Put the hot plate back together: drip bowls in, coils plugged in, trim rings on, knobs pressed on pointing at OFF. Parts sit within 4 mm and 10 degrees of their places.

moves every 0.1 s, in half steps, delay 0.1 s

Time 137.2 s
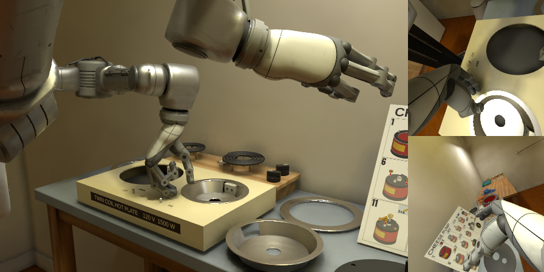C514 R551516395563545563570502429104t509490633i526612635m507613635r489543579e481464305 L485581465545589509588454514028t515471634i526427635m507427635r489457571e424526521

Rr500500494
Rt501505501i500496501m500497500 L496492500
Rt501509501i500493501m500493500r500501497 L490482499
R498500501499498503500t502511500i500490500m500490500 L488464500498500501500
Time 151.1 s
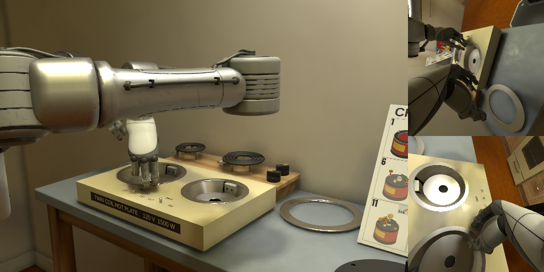C514 R465580481493589546511546412028t515528634i526573635m507573635r489543571e519520421 L431567548537582544446481582104t509509633i526383628m507392632r488447602e315514542

Li499484488r502430498
Lm500491492r503469489
Lt500504495m500494496r501486491
Lr500492495
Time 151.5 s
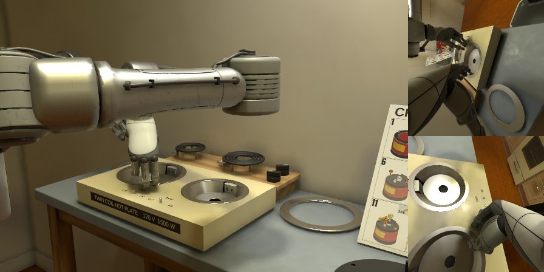C514 R465580481493589546511546412028t515528634i526573635m507573635r489543571e519520421 L431566548537582544446481582104t506539616i525358612m506360614r489363613e315514542

R500496496 Lt500500499i500502502m500501502r500500501
R500488493 Lt500497502i500506506m500506506r500507507
R500474488 L502498496t501493504i500509508m500509508r500510510
R500456488 L518494491496496500500t501492508i500510509m500511509r500510509
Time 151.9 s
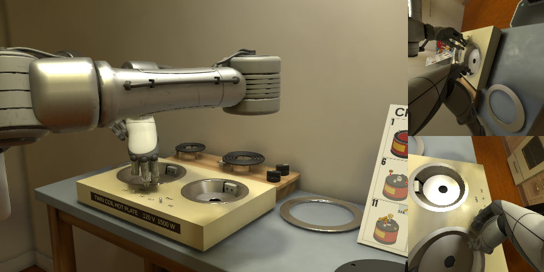C514 R465580481493589546511546412028t515528634i526573635m507573635r489543571e519520420 L431567548537582544446481582104t506538615i525360614m506360615r489361612e315514542

R500442493500498500500t500501500i500499500m500498500 L537490484492490502500t501492508i500505504m500505504r500505504
R503442493501490495500t501504500i500496500m500495500 L568492473486480504500t500497504i500505504m500505504r500503502
R503450493503480489500i500496500m500495500e495444503 L593496465481474504500t500496503i500501501m500500501
R505472492503466482500t501504500i500495500m500495500e491436505 L605498462477472505500t499493503i500504502m500502501r500501501
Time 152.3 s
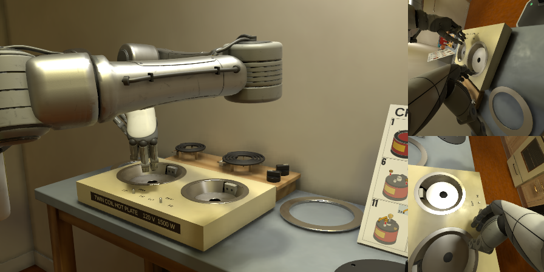C514 R466569479493589546514546413026t515530634i526572635m507571635r489543571e520513420 L439566545532585541440485578104t506529624i525369622m506369623r489370620e323518546

R505492490505454474500t501504500i500495500m500495500e486448511 L607500461477470505500t500501500i500501501m500501501
R504504488502448468500i500495500m500495500e485460514 L605502462479470504500t500498501m500501500
R504506488499448468500t501503500i500495500m500495500e476446519 L604502460479470504500t499491504i500506503m500504501
R505508490495450465500t501503500i500495500m500495500e474446523 L604502460478470502500t500502499i500500501m500501501
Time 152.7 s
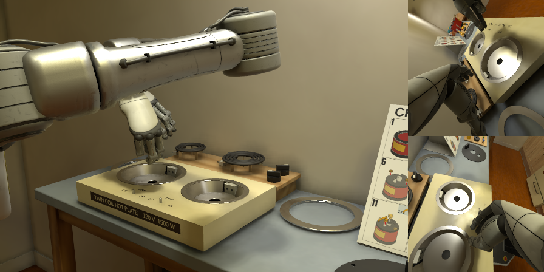C514 R467567478495589545553541426013t516535634i526565635m507563636r489543571e516498422 L464567537519593530423495563104t507527626i525371624m506371624r489371621e354528551

R505508490491450466500t501504500i500495500m500494500e471452525 L605504462478470502500t499500499i500501500m500499500
R504508491487452463500i500495500m500494500e459444532 L605506462477470505500t498494503i500505502m500502501
R504508491484454463500t501504501i500495500m500495500e453448538 L605506462477470505500t499502499i500500499m500499500
R502510492482456462500i500495500e444450543 L604506463478470502500i500497499
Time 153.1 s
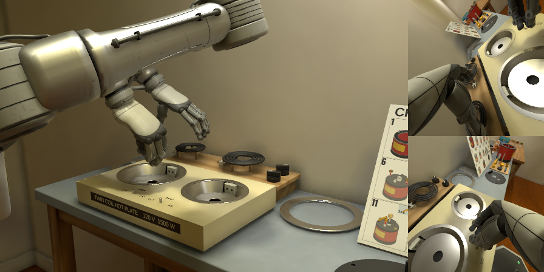C514 R468569476502592540581522446004t517539634i526559636m507557636r489543571e510489427 L483568529510598518412500547104t507523627i525374626m506372625r489371621e372532549

R502512492481458460500t501504500e436454548 L604510463479470501500
R502512492478460460500t501504500i499499500e430462550 L602510464480470502500
R502514492473462460500t501513496i498494498m499494497r500500499e416462554 L600510465479472504500
R500516493472466458500t503529487i496486494m498487492r500500497e398460559 L595512468480474502500
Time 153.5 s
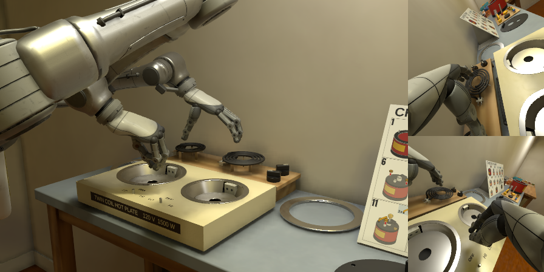C514 R470572474520594527597486478000t517543635i526555636m507555636r489543571e491477440 L508571520504600502403503524104t507527626i525371625m506371625r489371621e399536539

R499516491471468457500t504531484i496484492m498486491e392474561 L585514470482474501500
R498516492471472459500t502522490i497489495m498491495r500500497e407500554 L559514478488480500500
R499518494471478464500t502512495i497494497m497497498r500500497e426520547 L536510485493488500500
R500516496479486473500t501505497i496498499m499499499r500500497 L516506495
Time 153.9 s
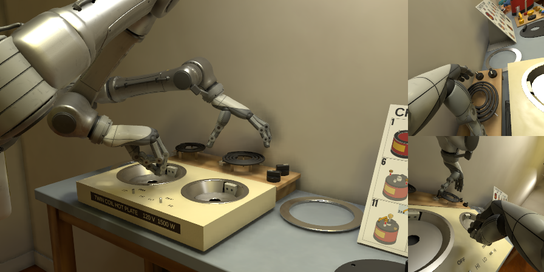C514 R471576472543589514589455506000t518549633i528553635m506550633r489543568e471476452 L524574514502599490400502508104t507527626i525371625m506371625r489371621e411537531

R500514496488492484500t500498500i498499500m501504502r500500497 L503502498
R500508496495496491500i499499500r500501497 L499500498501500497500
Rt500499500
Rm500502501r500501499
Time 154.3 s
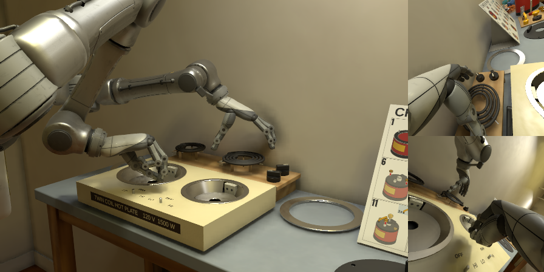C514 R472578472552585509583447515000t518546633i527556636m506552634r489544564e466478455 L525574514502599489400503507104t507527626i525371625m506371625r489371621e412537530

Ri499498499r500501501
L499498498
Rr500500501
hold
R499500498
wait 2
Rr500500501
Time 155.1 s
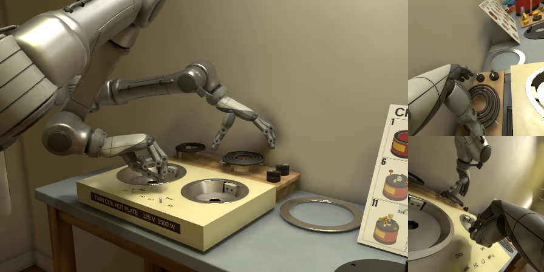C514 R472578472552585510583447515000t518546633i526556636m506552634r489545565e466479455 L525574514503599489400504507104t507527626i525371625m506371625r489371621e411538530

hold
L499502498
L499510498
R499498498 L499518498
L499522498
Rt500501500 L499524498
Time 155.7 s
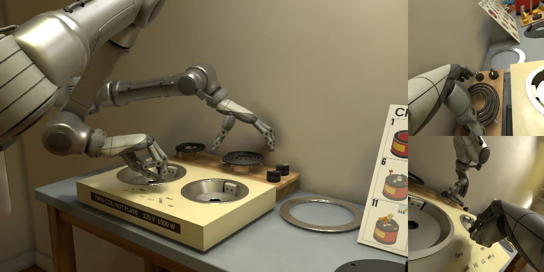C514 R472578472552585510583447515000t518545633i526556636m506552634r489545566e466479455 L525577514503599489400504507104t507527626i525371625m506371625r489371621e411539530

L499524498
L499518498
Ri499498499 L501510497
L500504496
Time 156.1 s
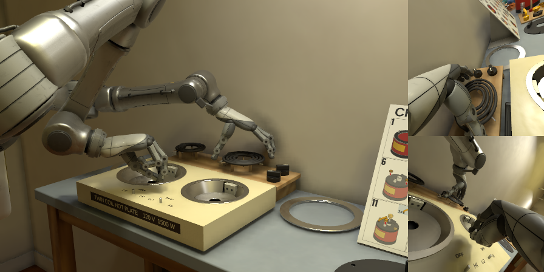C514 R472578472552585510583447515000t518546633i526556636m506553634r489545566e466479455 L525582515503599489400504506104t507527626i525371625m506371625r489371621e411542530

hold
hold
Rm501500500 L499498498i500502501m500502501r500502501
Lt501496501i500506504m500505504r500505504
Lt501492502i500509506m500509506r500509506
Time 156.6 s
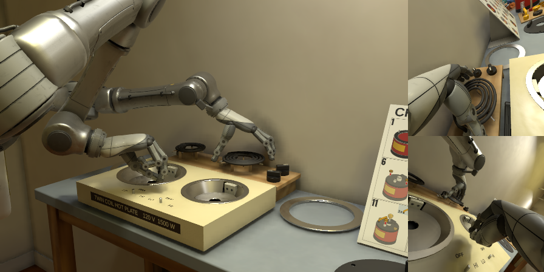C514 R472578472552585510583447515000t518546633i526556635m506552634r489545566e466479455 L525583515503599489400504507104t507527626i525372625m506371625r489371621e411542530

Lt501490504i500510507m500511507r500511507
Lt501489505i500510506m500511506r500508505
Lt500502499i500503502m500500499r500505503
Lt500490503i499505501m500502499
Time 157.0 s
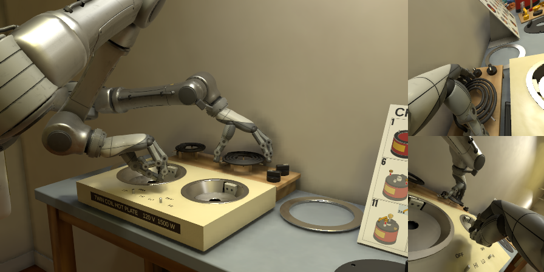C514 R472578472552585510583447515000t518546633i526556635m507552634r489545566e466479455 L525582515503599489400504507104t507522628i525381632m506381633r489382629e411542530

Rm499501500 Lt500476506i499511503m500506500
Lt500464507i499517504m500510502r500505501
Lt500467506
Lt500465505i499521505m500514503r500507502
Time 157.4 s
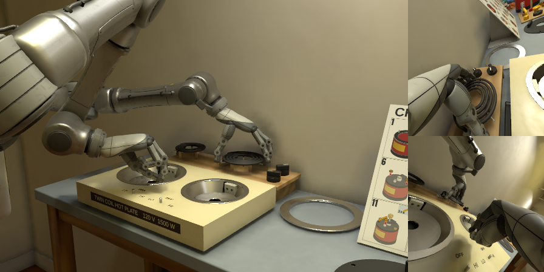C514 R472578472552585510583447515000t518546633i526556635m506553634r489545566e466479455 L525582515503599489400504507104t508517629i526382632m506380631r489382629e411542530

Lt500466504i498521505m500515503
Lt500466504
Rm501500500 Lt500467504
L501494497t499468504i498522505r501508502
L501484497t499468504m501516503
L501468497t499468504
R498498497 L498456497t499468504
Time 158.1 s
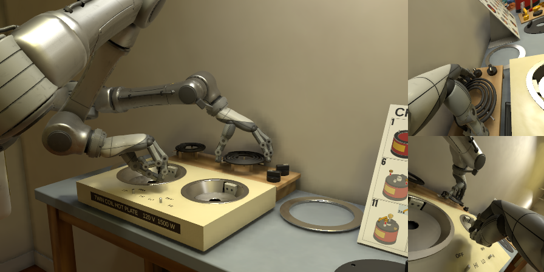C514 R472578472552585510583447515000t518546633i526556635m507553634r489545566e466479455 L525582515503599489400504507104t508516630i526381631m506379632r489382629e411542530

L498454497t499468504i497523506r500509502
L499462498t499469503i496521505m501517502
L499478498t499469503
L499490498t499470504r501510502
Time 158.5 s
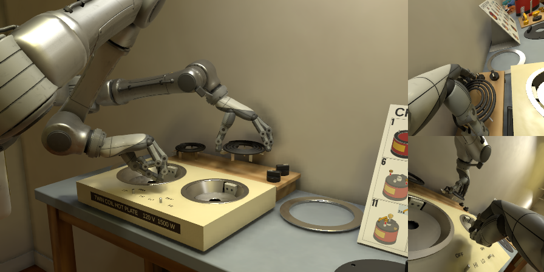C514 R471578472552585510583447515000t518546633i526556635m507553634r489545566e466479455 L525573515503599489400504507104t508515630i526382632m506379632r488381629e411537530

Lt498470503
Lt498470503
L498496497t498470503
L490492495500506500500t498470503r502510502
L477486493500514500500t498470503i496521505
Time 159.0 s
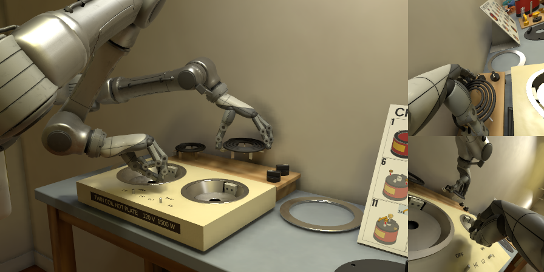C514 R471578472552585510583447515000t518546633i526556635m507553634r489545566e466479455 L525573515503599489400504507104t508515630i526382632m506379632r488381629e411537531

L453482489499530498500t498470503
L432484485497544499500t498470503
L418488484497552499500t498471503
L411490481496558500500t497471503
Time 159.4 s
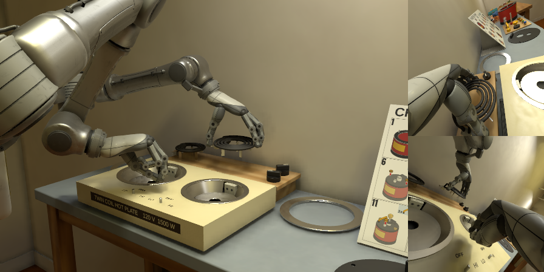C514 R471578472552585510583447515000t518546633i526556635m507553634r489545566e466479455 L514570512501599488405505531104t508515630i526382632m506379632r489381628e402537536

L409492481494560501500t497471503
L411494481494560501500t497471503m502518503
L413496480494560501500t497471503
L411496481495560503500t497471503i495521505
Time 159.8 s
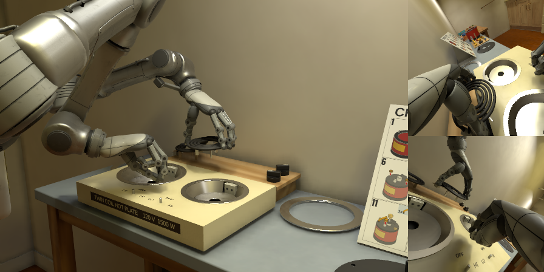C514 R471578472552585510583447515000t518546633i526556635m507553634r489545566e466479455 L497569509497599485423507564104t508515630i526382632m506379632r489381628e396538540

L411498481495560503500t497471503
L414500482495560503500t497471503
L416502481494562506500t497471503r502511503e494502501
L416504481494560506500t497472503e497500502
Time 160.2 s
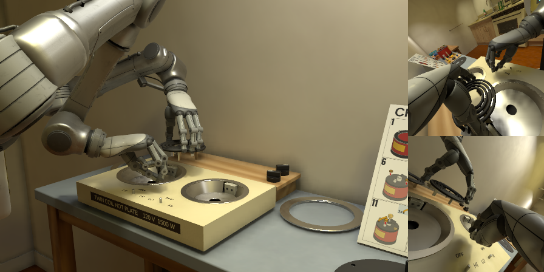C514 R471578472552585510583447515000t518546633i526556635m507553634r489545566e466479455 L478569506490598485457509590104t508515630i526382632m506379632r489381628e391540542

L426504482496552505500t497472503
L440508485498544504500t496472503
Rt500500499 L458510488499532505500t496472503r502512503
L474510492500518504500t496472503
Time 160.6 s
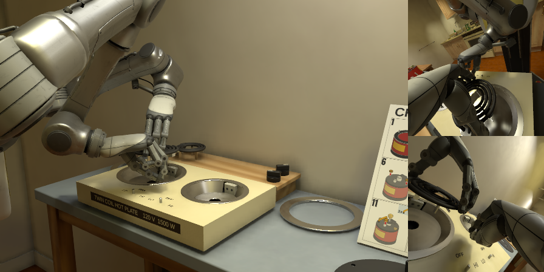C514 R471578472552585510583447515000t518546633i526556635m507553634r489545566e466479455 L462571503483598488494511599104t508515630i526382632m506379632r489381628e389541542

L488504496499508503500t496472503
Rt500501500i499497500 Lt496472503
Lt496472503
Lt496472502
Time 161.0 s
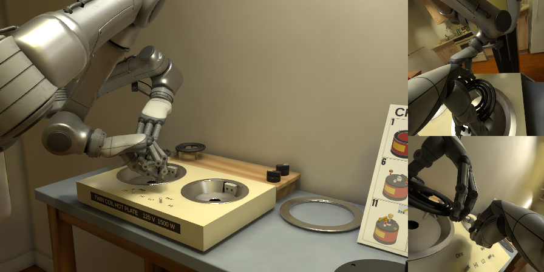C514 R471578472552585510583447515000t518545633i526555636m507553634r489545566e466479455 L458572502480597489502512599104t508516630i526382632m506379632r489381629e389542542

Lt496472502r502513503
Lt496473502m502518502
Ri500498499 L501498495t495473502
Lt495473502
Lt495473502
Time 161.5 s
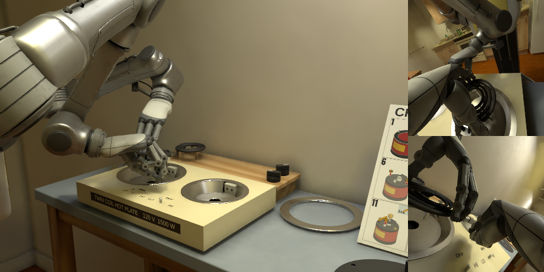C514 R471578472552585510583447515000t518544633i526553635m507553634r489545566e466479455 L459573502480597489502512599104t508515630i526382632m506379632r489381628e389542542

Lt495473502
Lt495473502
Ri500501500 Lt495474502r502514504
R501500497 L501502497502500499500t495474502m503518502
R501506497 L498512497t495474502
R501512497t500502499 L498524497502500499500t494474502r502516504
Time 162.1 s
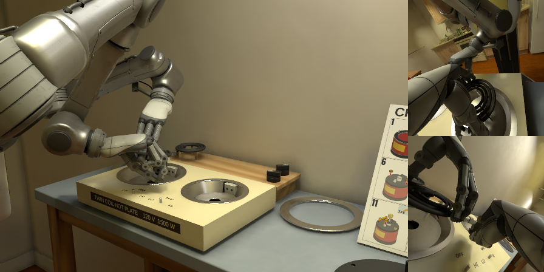C514 R472578472552585510583447515000t517543634i525552635m507553634r489545566e466479455 L459573502480597489502511599104t508515630i526382632m507379632r489381629e389542542

R498516497 L498532497502500499500t494474502
R498518497 L501532497t494474502i495521504
R501518497i501502500 L501528497t494474502
R501514497 L500522496t494474502r502516504
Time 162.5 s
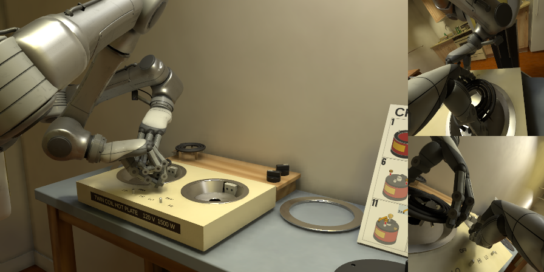C514 R471582472553585510583447515000t517542633i525552635m507553634r489545566e466483457 L459580502481598490502511599104t508515630i526382632m507379632r489381629e388546541

R500510496 L500514496502500499500t494474502
R500508496t504518492i498493496m499492496 L502506499t494474502r502517504
R501508497t507532481i495485491m498483490r500500499 L505500504t494474502
Rt509540472i494480487m497479486r500501497 L509498506t494474502i494520505
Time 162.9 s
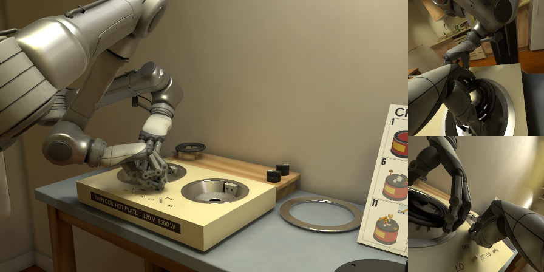C514 R471584472553584510583446515000t518546632i526553635m507552633r489545566e466484457 L459584502481598491502510599104t508515630i526382632m507379632r489381629e388548541

Rt507532479i495483490m498485491 L510496508t494474502
Rt505521487i497483492m499494498r500501497 L507498508502500499500t494475502i494521505r502518504
Rt502511493i499485495m501504505r500501497 L508500509503500498500t494475502
Rt501503497i500490497m501507506 L507502508507500496500t494476502r502519504
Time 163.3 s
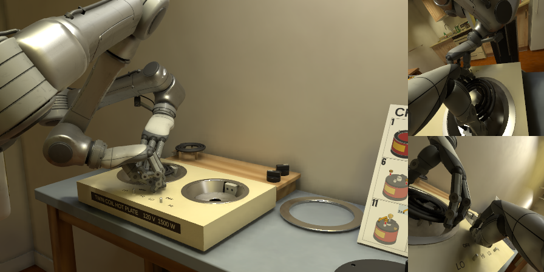C514 R471584472553585510583447515000t519553628i525558636m505537625r489546563e466485457 L460584503481598490503510599104t508515630i526381631m507378632r489380629e389547540

Rt499495501i498497500m502510507r499501497 L504504507509500495500t493476502r502520504
Rt498489502i499501501m502511507 L503504505506500494500t493476502
Rr500500501 Lt493476502
Rr500499503 L504500502503498498500t493476502i494523505m501519503
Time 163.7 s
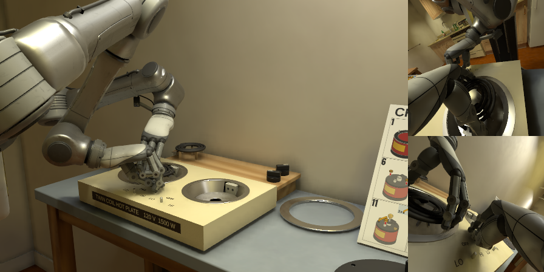C514 R471584472552585510583447515000t518547629i528556636m505541628r489547559e466484457 L460584504484598493504508600104t508515630i526381631m507378632r489381629e389548540

Rm501509506r500498504 L504500502504498500500t493476502
Ri499499500r500498504 Lt493476502
Ri499498500 Lt493476502i494522505r502519504
Rt497484503i499501500m501511507r501498508 Lt493476502
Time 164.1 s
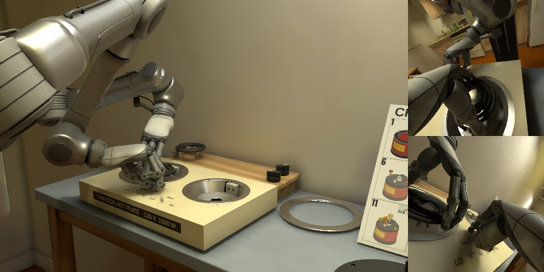C514 R471584472552585510583447515000t518546629i528556636m505542629r489545563e466484457 L460584504484598493504507600104t508515630i526381632m507378632r489381629e389547540

Rt497485503 Lt493476502
Rt498488503i500502500 Lt493476502
Rt498488504 Lt493476502
Rt498490504i500502500m500502501 L499498498t493476502
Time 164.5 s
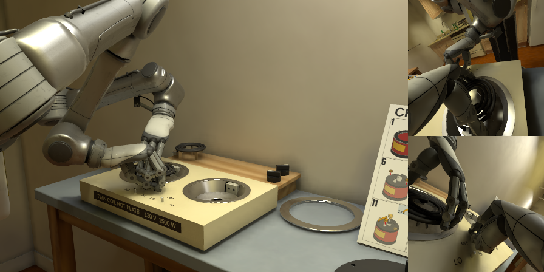C514 R471584472553585510583447515000t518542629i526553635m506550635r490543571e466484457 L461585504484599494504507600104t508515630i526382632m507379632r490381629e389547540

L498498497t493476502
Rt499497502i499497499m500497497 L498496497499498498500t493476502
Rt503515495i497488494m499489492r500501498 L498494497498500497500t493476502
Rt506530484i494480488m498482486r500500497 L498494497498500497500t493476502
